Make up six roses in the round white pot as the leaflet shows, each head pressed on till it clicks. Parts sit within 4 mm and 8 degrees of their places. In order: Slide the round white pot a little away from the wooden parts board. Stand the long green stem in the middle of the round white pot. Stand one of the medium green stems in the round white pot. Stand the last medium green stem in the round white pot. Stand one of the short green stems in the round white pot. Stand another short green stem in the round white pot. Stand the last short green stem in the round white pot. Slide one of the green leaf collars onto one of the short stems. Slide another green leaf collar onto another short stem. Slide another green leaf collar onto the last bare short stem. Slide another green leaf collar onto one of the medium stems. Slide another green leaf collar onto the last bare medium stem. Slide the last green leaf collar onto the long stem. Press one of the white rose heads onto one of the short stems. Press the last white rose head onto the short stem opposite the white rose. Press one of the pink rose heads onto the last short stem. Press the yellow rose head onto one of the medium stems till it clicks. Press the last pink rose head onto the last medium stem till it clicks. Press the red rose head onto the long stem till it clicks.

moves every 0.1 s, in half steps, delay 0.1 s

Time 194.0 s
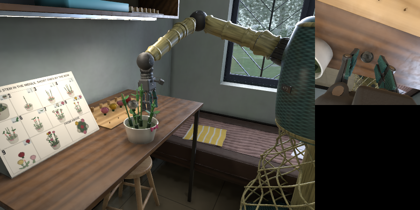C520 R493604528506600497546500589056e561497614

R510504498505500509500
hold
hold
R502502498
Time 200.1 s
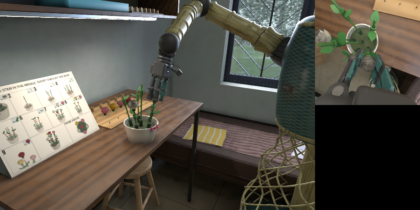C520 R500577488477596485544524586037e559479599

R502500500
hold
R500500498
hold
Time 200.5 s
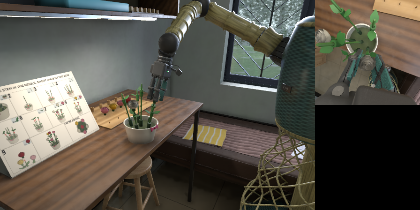C520 R500577488478596485544524586037e559480600

R500500500498500500518
hold
hold
hold
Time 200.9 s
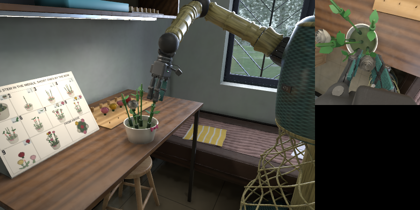C520 R500577489478596485545524586037e560480600

hold
hold
R502496500
R506480503
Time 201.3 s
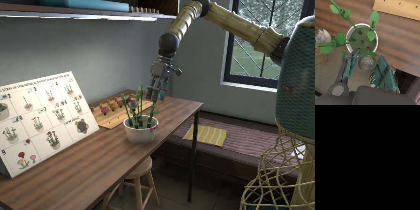C520 R500577489478596484545524586055e560480600

R507460507
R505444519502500498500e523484522
R497440534503500496500e526488528
R478454551503500494500e523500534
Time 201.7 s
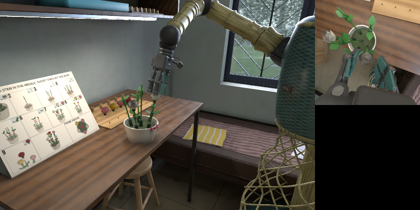C520 R501568491478596485545523586055e563477603

R458476566503500494500e517510533
R442502574505500493500e506524527
R432520575505500493500e497530520
R425536569505500493500e487532506
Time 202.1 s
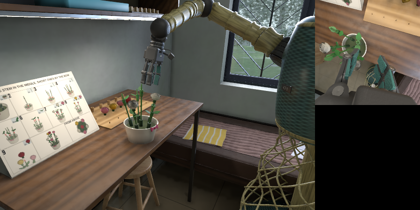C520 R491565506483598487546519587055e567479610

R424542563507500493500e479532495
R421548555507498493500e470534483
R420550548507498493500e465536474
R418554544507500493500e461538466
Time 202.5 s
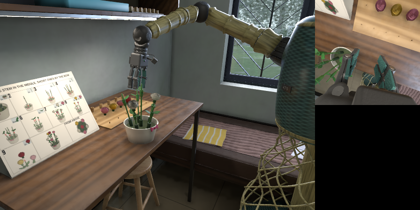C520 R472575521490599492546512588055e560489608

R415556540507500493500e458540459
R414556533507500495500e455542453
R413558529507500495500e454548446
R411558527507500495500e454552440
